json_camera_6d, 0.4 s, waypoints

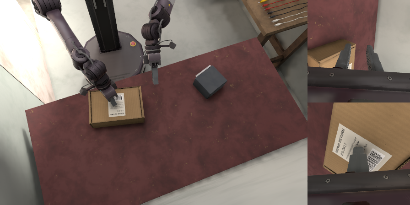R -185 2 1124, 21 62 75, -56 -55 62, 0. L 7 -96 1070, 8 96 29, 10 28 -96, 30. Base. Camera 1975, 3 -35 -94
{"right": {"position": [-0.185, 0.002, 1.124], "rotation": [-0.800, 0.553, -0.232, -0.560, -0.552, 0.618], "gripper": 0.000}, "left": {"position": [0.007, -0.096, 1.070], "rotation": [0.991, -0.105, 0.078, 0.104, 0.277, -0.955], "gripper": 0.030}, "base": [0.000, 0.000, 0.000]}

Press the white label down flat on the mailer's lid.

{"right": {"position": [-0.185, -0.017, 1.115], "rotation": [-0.800, 0.554, -0.232, -0.560, -0.551, 0.618], "gripper": 0.000}, "left": {"position": [0.037, -0.092, 1.063], "rotation": [0.992, -0.097, 0.077, 0.106, 0.333, -0.937], "gripper": 0.030}, "base": [0.000, 0.000, 0.000]}
